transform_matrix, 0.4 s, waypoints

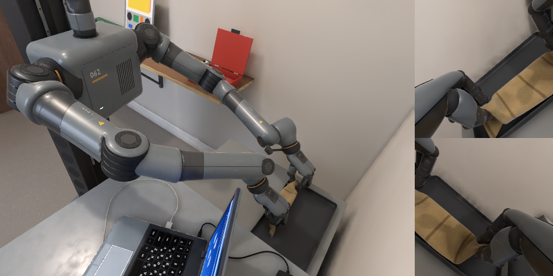R 719 -15 63, 10 -2 -99, 98 -17 11, 0, tips 17 36 125, 24 53 126, 6 52 124, -14 43 56. L 763 164 59, 9 -4 -100, -95 30 -10, 0, tips 16 -37 124, 24 -54 125, 6 -52 125, -14 -43 56. Base. Camera 673 -510 753, -29 70 -65, 90 44 6
right matrix: 0.168 0.980 0.104 0.719 0.986 -0.167 -0.017 -0.015 0.001 0.106 -0.994 0.063; gripper: 0.000; thumb: 0.017 0.036 0.125; index: 0.024 0.053 0.126; middle: 0.006 0.052 0.124; ring: -0.014 0.043 0.056
left matrix: -0.307 -0.947 0.092 0.763 -0.952 0.305 -0.036 0.164 0.006 -0.099 -0.995 0.059; gripper: 0.000; thumb: 0.016 -0.037 0.124; index: 0.024 -0.054 0.125; middle: 0.006 -0.052 0.125; ring: -0.014 -0.043 0.056
base: 0.000 0.000 0.000

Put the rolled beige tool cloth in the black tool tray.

right matrix: 0.167 0.979 0.115 0.751 0.986 -0.167 -0.015 -0.022 0.004 0.116 -0.993 0.040; thumb: 0.019 0.053 0.119; index: 0.023 0.043 0.122; middle: 0.006 0.047 0.122; ring: -0.013 0.043 0.056
left matrix: -0.305 -0.947 0.100 0.795 -0.952 0.303 -0.035 0.156 0.003 -0.105 -0.994 0.037; thumb: 0.018 -0.052 0.119; index: 0.023 -0.045 0.122; middle: 0.006 -0.046 0.122; ring: -0.013 -0.043 0.056
